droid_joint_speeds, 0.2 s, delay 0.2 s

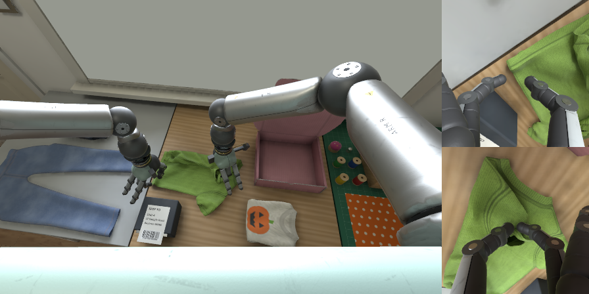R joints 82 5 -118 83 -63 -2 -37, 470 -13 39, -5 -3 -100, -90 -43 6, 3, tips 0 -11 145, 23 94 137, 0 9 146, -23 94 136. L joints 83 46 -118 109 -62 -15 -74, 425 249 53, -2 3 -100, 70 -71 -3, 26, tips 0 23 145, 23 -103 129, 0 -21 147, -23 -101 131. Torso joints 796. Base. Head 0 57. Camera 126 1 748, 54 0 -84, 0 -100 0

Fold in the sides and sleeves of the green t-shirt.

[-0.05, -0.13, 0.02, -0.07, -0.02, -0.01, 0.07, 0.91, 0.000, 0.000, 0.000, 0.000, -0.001, 0.000, 0.000, 0.000, 0.000, 0.000, 0.000, 0.000, 0.00, 0.00, 0.00, 0.00, 0.00, 0.00, 0.00, 0.79, 0.000, 0.000, 0.000, 0.000, 0.000, 0.000, 0.000, 0.000, 0.000, 0.000, 0.000, 0.000, 0.000, 0.000, 0.000, 0.00, 0.00, 0.00]
